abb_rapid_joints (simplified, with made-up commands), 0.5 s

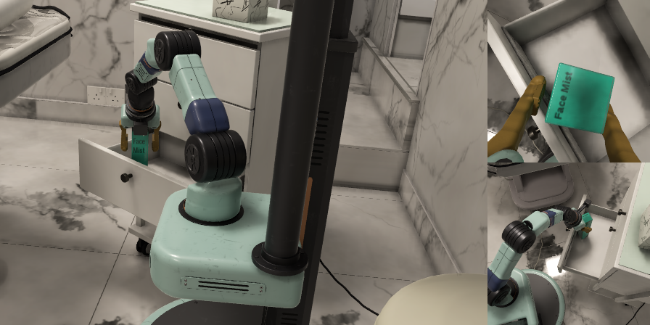R joints 57 42 87 -24 26 40, 267 -395 474, 10 -47 -88, -98 -20 0, 58. Torso joints 272. Camera 15 904 1026, -1 -91 -41, -100 -3 9
MoveAbsJ [57.4,42.0,87.1,-23.5,25.8,40.0], v10, fine, tool0;
g_MoveTo 58.1;
Set_torso [271.6];

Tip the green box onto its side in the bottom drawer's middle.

MoveAbsJ [57.4,42.1,87.2,-23.8,25.5,40.2], v10, fine, tool0;
g_MoveTo 36.1;
